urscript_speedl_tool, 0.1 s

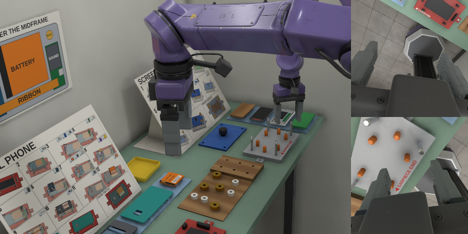R 330 709 1425, -1 100 0, 99 1 15, 63. L -23 408 778, 0 100 0, 21 0 98, 94. Base. Camera 803, -3 43 90, 100 7 0

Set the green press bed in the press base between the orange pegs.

speedl(in_tool([0.197, 0.089, 0.018, 0.00, -0.02, 1.52]), a=5) # right
rq_move(76) # right
speedl(in_tool([0.000, 0.000, 0.000, 0.00, 0.00, 0.00]), a=5) # left
rq_move(0) # left
set_base([0.000, 0.000, 0.00])
